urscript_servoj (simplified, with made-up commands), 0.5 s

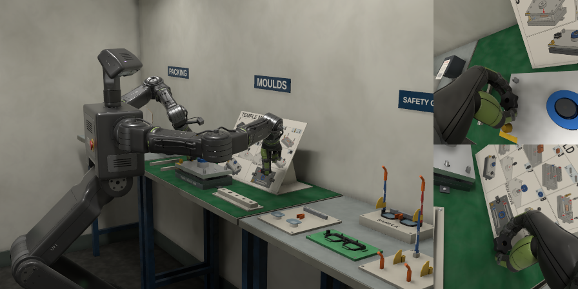R joints 88 55 -82 85 108 -65 -35, 540 -242 101, 1 0 -100, 47 88 0, 31, tips 15 24 124, 24 71 126, 6 69 125, -10 41 57, -22 41 51. L joints 113 34 -110 132 76 -100 138, 386 158 88, -1 -1 -100, -72 -69 1, 32, tips 16 -22 124, 24 -69 125, 7 -69 125, -10 -43 56, -22 -42 51. Torso joints 309. Base. Camera -385 -1927 600, 38 90 -20, 92 -39 -1
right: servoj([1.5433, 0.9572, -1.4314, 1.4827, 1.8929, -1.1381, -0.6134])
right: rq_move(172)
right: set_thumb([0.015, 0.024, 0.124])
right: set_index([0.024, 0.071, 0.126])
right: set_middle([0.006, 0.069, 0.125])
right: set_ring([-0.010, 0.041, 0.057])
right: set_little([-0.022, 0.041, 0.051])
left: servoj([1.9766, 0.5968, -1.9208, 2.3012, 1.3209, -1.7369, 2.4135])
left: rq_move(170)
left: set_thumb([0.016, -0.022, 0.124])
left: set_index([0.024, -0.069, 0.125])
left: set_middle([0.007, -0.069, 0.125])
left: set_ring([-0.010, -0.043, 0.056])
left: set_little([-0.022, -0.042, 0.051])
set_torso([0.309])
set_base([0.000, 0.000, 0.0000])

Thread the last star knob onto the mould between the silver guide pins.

right: servoj([1.5260, 0.7814, -1.3852, 1.6265, 2.0136, -1.2764, -0.8373])
right: rq_move(212)
right: set_thumb([0.016, 0.041, 0.120])
right: set_index([0.023, 0.061, 0.124])
right: set_middle([0.006, 0.062, 0.123])
right: set_ring([-0.010, 0.043, 0.056])
right: set_little([-0.022, 0.042, 0.050])
left: servoj([1.9740, 0.5970, -1.9227, 2.3004, 1.3180, -1.7352, 2.4136])
left: rq_move(209)
left: set_thumb([0.017, -0.039, 0.120])
left: set_index([0.023, -0.062, 0.124])
left: set_middle([0.006, -0.062, 0.123])
left: set_little([-0.021, -0.042, 0.051])
set_base([0.000, 0.000, -0.0001])
